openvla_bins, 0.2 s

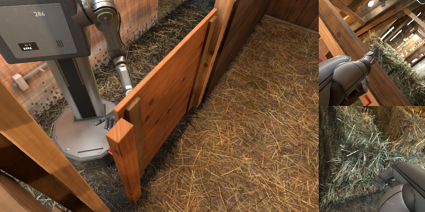R -840 61 435, -4 59 81, 20 80 -57, 114, tips 18 -13 147, 25 124 148, 5 125 149, -15 125 145, -33 123 122. L -270 151 1088, -28 96 5, 25 2 97, 0, tips 65 -119 93, 27 -56 69, 6 -54 66, -15 -54 68, -34 -53 76. Camera 1710, 4 -59 -81

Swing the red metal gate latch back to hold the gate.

128 128 128 128 128 128 255 128 128 128 128 128 128 128 128 128 128 128 128 128 128 128 123 143 138 132 146 123 0 128 128 128 128 128 128 128 128 128 128 128 128 128 128 127
